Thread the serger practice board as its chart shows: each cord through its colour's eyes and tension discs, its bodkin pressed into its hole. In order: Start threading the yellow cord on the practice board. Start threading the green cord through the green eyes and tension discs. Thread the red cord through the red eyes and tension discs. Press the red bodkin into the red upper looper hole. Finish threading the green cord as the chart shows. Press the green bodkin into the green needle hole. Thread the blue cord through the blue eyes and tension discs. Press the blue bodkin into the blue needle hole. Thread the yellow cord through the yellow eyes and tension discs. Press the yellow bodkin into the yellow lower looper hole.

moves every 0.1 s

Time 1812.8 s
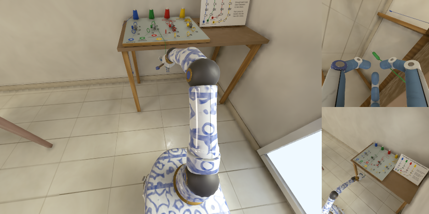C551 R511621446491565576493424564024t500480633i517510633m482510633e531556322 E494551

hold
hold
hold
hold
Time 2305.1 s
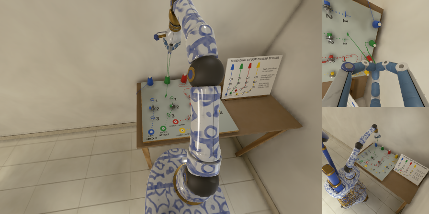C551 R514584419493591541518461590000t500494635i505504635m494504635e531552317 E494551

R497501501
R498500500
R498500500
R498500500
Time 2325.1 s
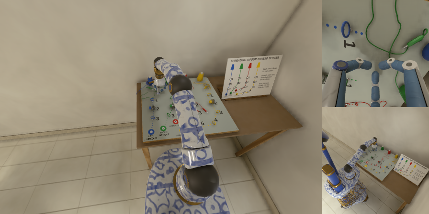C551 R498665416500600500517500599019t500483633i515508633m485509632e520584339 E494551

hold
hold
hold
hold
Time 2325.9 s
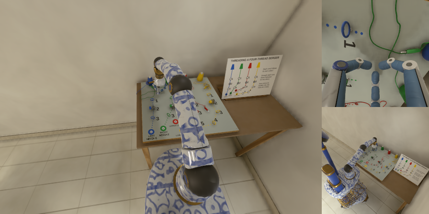C551 R498665416500600500517500599019t500483633i515508633m485509632e520584339 E494551

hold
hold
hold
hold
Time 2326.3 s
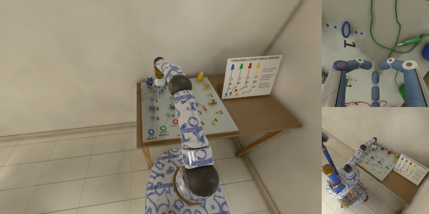C551 R498665416500600500517500599019t500483633i515508633m485509632e520584339 E494551

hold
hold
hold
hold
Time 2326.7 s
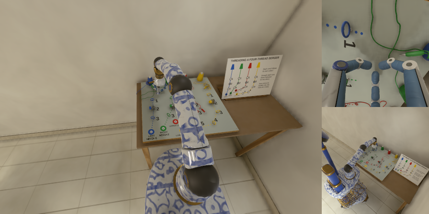C551 R498665416500600500517500599019t500483633i515508633m485509632e520584339 E494551

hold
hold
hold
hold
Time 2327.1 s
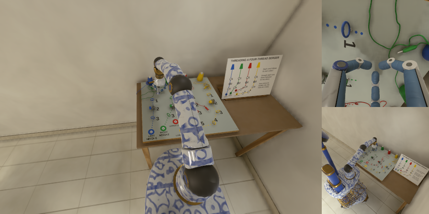C551 R498665416500600500517500599019t500483633i515508633m485509632e520584339 E494551

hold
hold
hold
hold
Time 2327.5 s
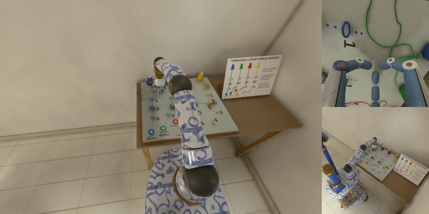C551 R498665416500600500517500599019t500483633i515508633m485509632e520584339 E494551

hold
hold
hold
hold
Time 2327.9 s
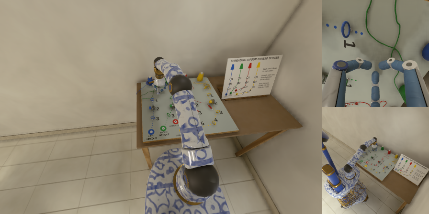C551 R498665416500600500517500599019t500483633i515508633m485509632e520584339 E494551

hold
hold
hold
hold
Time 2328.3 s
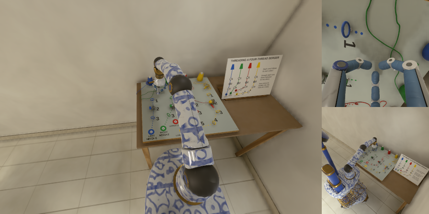C551 R498665416500600500517500599019t500483633i515508633m485509632e520584339 E494551

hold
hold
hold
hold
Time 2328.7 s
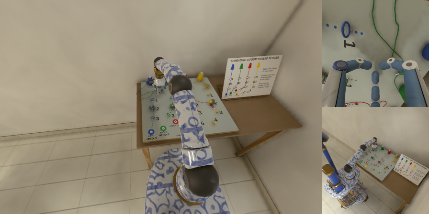C551 R498665416500600500517500599019t500483633i515508633m485509632e520584339 E494551

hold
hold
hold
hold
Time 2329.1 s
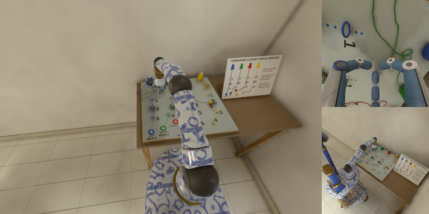C551 R498665416500600500517500599019t500483633i515508633m485509632e520584339 E494551

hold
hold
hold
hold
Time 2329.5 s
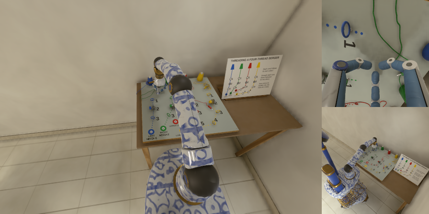C551 R498665416500600500517500599019t500483633i515508633m485509632e520584339 E494551

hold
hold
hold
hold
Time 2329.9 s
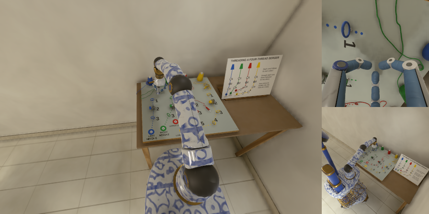C551 R498665416500600500517500599019t500483633i515508633m485509632e520584339 E494551

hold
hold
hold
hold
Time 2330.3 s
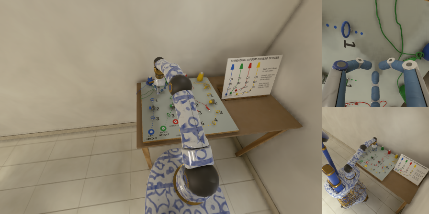C551 R498665416500600500517500599019t500483633i515508633m485509632e520584339 E494551

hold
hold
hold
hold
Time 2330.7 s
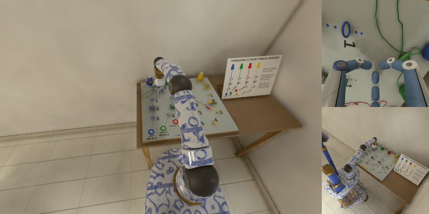C551 R498665416500600500517500599019t500483633i515508633m485509632e520584339 E494551

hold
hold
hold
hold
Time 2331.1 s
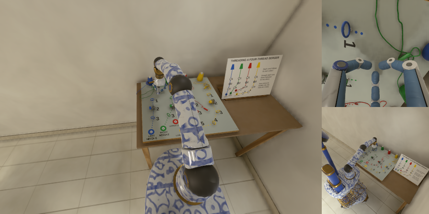C551 R498665416500600500517500599019t500483633i515508633m485509632e520584339 E494551

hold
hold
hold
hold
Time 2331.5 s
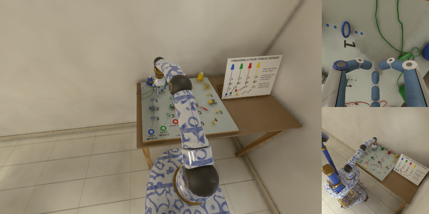C551 R498665416500600500517500599019t500483633i515508633m485509632e520584339 E494551

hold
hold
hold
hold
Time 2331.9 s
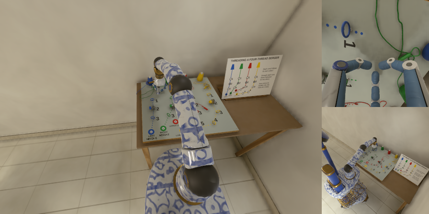C551 R498665416500600500517500599019t500483633i515508633m485509632e520584339 E494551

R501495499
R503488499
R504482498
R505479497
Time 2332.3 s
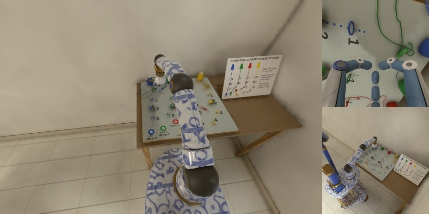C551 R499659415500600501517499599019t500483633i515508633m485509632e520581338 E494551

R505476497
R505477497
R504481498
R503486498
